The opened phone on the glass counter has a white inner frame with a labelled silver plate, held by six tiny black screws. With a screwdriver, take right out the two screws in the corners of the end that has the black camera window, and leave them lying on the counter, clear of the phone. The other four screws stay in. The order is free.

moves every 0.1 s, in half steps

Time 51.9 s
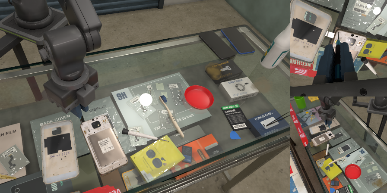C552 R472616325500600500549500587010

R500508500500376500500
R500508500500376500500
R500508500500378500500
R500508500500378500500
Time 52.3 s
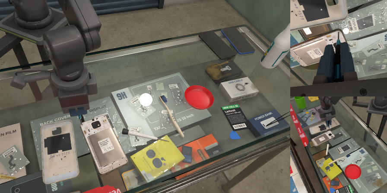C552 R472616325501600500462501593010

R500508500500378500500
R500508500500378500500
R500508500500378500500
R502508499500376500500
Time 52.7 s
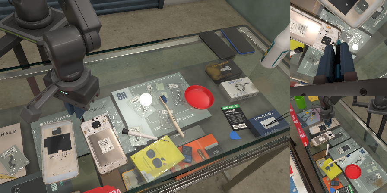C552 R473616325501600500404501528010

R502508499500376500500
R501508502500386500500
R501508502500428500500
R500508500500472500500
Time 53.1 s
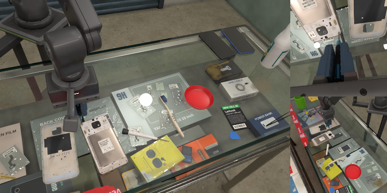C552 R473616325500600500407500464010

hold
hold
R500500500
R500494500500508500500
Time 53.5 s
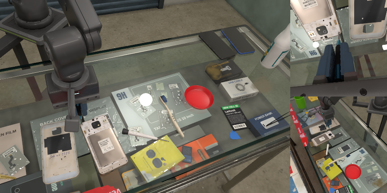C552 R473616325501600500407501464010

R498490501500550500500
R498492501500594500500
R498496501500616500500
R500498500500620500500
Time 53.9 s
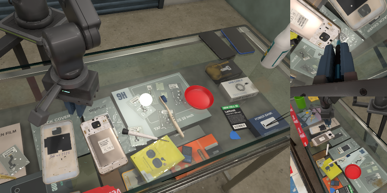C552 R473614325501600500405501531010

R500498500501620502500
R498498501501620502500
R498498501500622500500
R498498501500622500500
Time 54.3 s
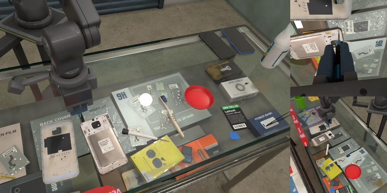C552 R472614325500600500465500594010

R501500502502620499500
R501500502502620499500
R501500502500622500500
R501500502501622502500
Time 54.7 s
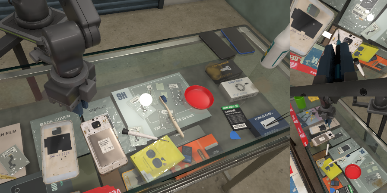C552 R473614325501600500551500586010

R501500502501620502500
R500500500500620500500
R500500500500622500500
R501500502500622500500
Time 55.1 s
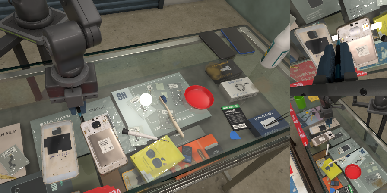C552 R473614326500600500599500514010

R503500501500622500500
R502500499500620500500
R502500499502620499500
R502502499502622499500
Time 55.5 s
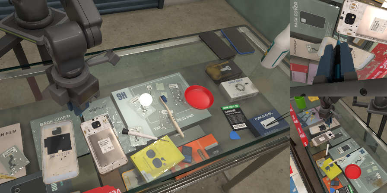C552 R473614325501600501573500431010

R502502499500622500500
R499502498500622500500
R499500498500620500500
R499500498500620500500
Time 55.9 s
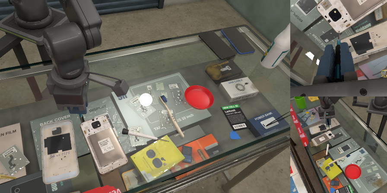C552 R473614325501600500492500400010

R502502499500622500500
R500502500500614500500
R500502500500572500500
hold
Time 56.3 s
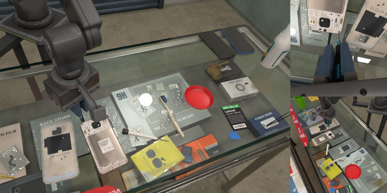C552 R473615325501600500432500426010

hold
R500500500501500502500
hold
R500498500500500500500
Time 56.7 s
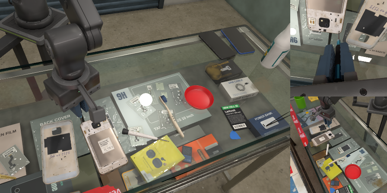C552 R473615325500600500432500427010

R500500500
R499504498
R499508498
R499510498
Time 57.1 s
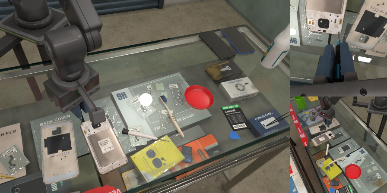C552 R473616325500600500432500426010

R500510500500492500500
R501508502500450500500
R501508502500406500500
R501508502500384500500
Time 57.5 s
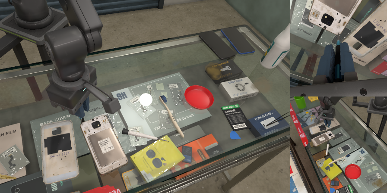C552 R473616325500600500472500404010

R501508502500378500500
R499508503500378500500
R499508503500378500500
R498508501500376500500
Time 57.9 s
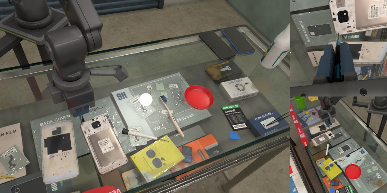C552 R473616325501600500557500418010

R498508501500376500500
R498508501500378500500
R498508501498378501500
R497508499497378499500
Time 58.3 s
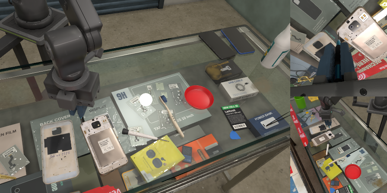C552 R473616325500600500600500494010

R497508499500378500500
R500508500500376500500
R498508501500376500500
R498508501500378500500
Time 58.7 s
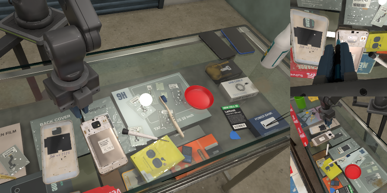C552 R473616325501600500567499574010

R497508499500378500500
R499508498498378501500
R500508500498378501500
R500508500498376501500
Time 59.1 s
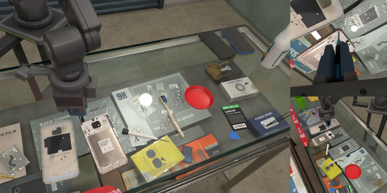C552 R473616325501600500484500599010

R499508498500376500500
R499508498500378500500
R500508500500378500500
R502508499498378501500
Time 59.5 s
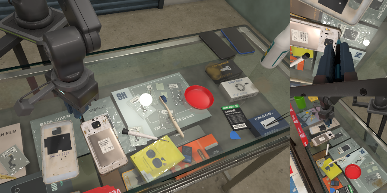C552 R473616325500600501413500549010

R502508499497378499500
R502508499499376498500
R502508499499384498500
R500508500500428500500
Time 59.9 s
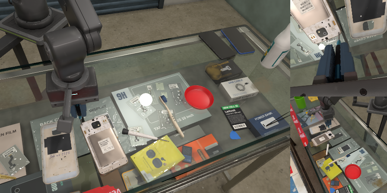C552 R473616325500600500405500468010

R501508502500472500500
hold
hold
R500500500
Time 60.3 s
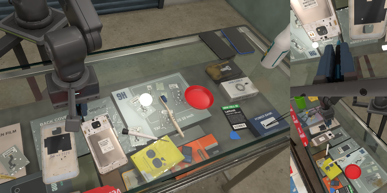C552 R473616325500600500407500463010

R500494500500508500500
R500490500500550500500
R498490501500596500500
R498496501500616500500
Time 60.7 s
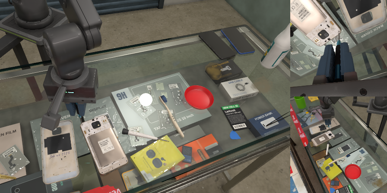C552 R473614325500600500400500509010

R498498501500620500500
R500498500500620500500
R500498500500620500500
R498500501502622499500
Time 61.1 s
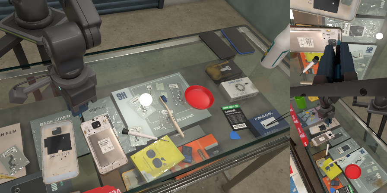C552 R473614325500600500444500583010

R498500501502622499500
R500500500500620500500
R501500502501620502500
R501500502501622502500
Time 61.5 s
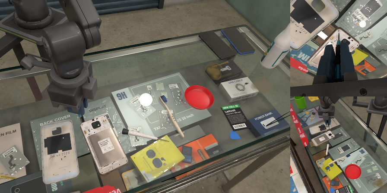C552 R473614325500600500530500595010

R501500502500622500500
R501500502500620500500
R501500502502620499500
R500500500502622499500
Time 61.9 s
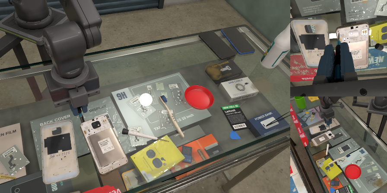C552 R473614325501600500593499536010

R500500500500622500500
R502500499500622500500
R502500499500620500500
R502500499500620500500
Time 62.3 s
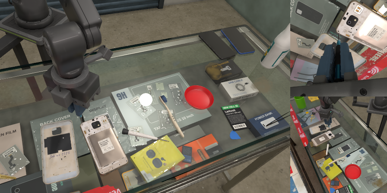C552 R473614325501600500586500449010

R500500500500622500500
R502500499500622500500
R502500499500622500500
R500502500500620500500
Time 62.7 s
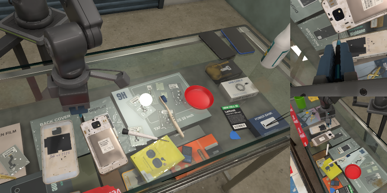C552 R473614325500600500513500401010

R500502500502620499500
R499502498502622499500
R499502498500614500500
R499500498500572500500
